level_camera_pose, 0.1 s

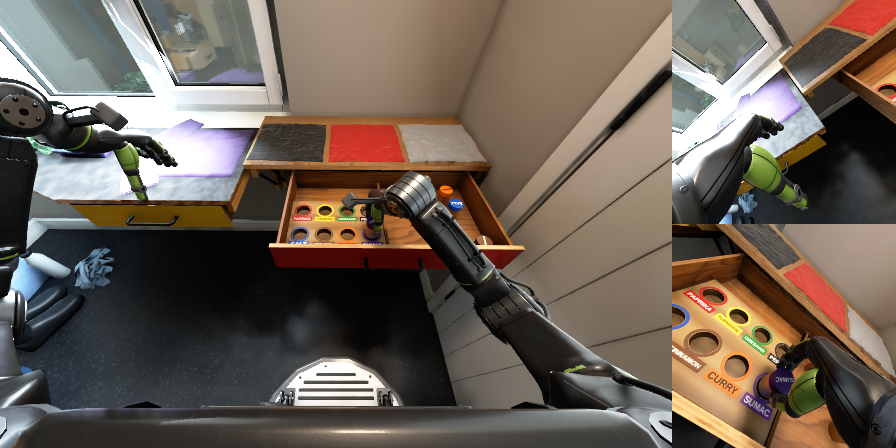R 103 461 393, -2 100 1, -8 -1 100, 33, tips 16 22 124, 24 69 125, 7 70 125, -10 43 56, -22 42 51. L -381 305 382, 0 100 0, 0 0 -100, 96, tips 15 12 123, 21 -106 124, 4 -106 125, -13 -107 122, -28 -104 102. Base. Head 0 50. Camera 543, 0 77 64, 100 0 0
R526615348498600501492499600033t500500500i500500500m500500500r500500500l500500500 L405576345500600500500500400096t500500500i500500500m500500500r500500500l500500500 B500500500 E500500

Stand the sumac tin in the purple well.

R526616348498600501492499600018t502518496i499491498m500491497 E501500
